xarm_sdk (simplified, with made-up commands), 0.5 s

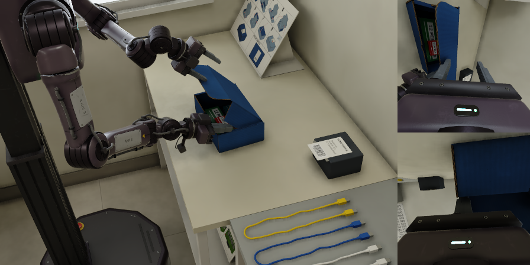R 523 -118 92, 95 1 -31, -1 100 0, 0. L 511 0 255, 72 0 -70, 70 2 72, 63. Base. Camera 126 -1262 1099, 19 74 -64, 95 -31 -8
right.set_servo_cartesian([523.0, -117.8, 91.5, -179.8, 71.9, -179.4])
right.set_gripper_position(0)
left.set_servo_cartesian([511.4, -0.3, 254.8, 134.3, 0.6, 90.7])
left.set_gripper_position(490)
base.move(0.0, 0.0, 0.0)

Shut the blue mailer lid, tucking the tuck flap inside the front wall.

right.set_servo_cartesian([520.3, -119.0, 80.6, -179.4, 69.9, -179.0])
left.set_servo_cartesian([534.9, -0.7, 189.5, 151.0, 0.3, 90.7])
left.set_gripper_position(317)
base.move(-0.1, 0.0, 0.0)
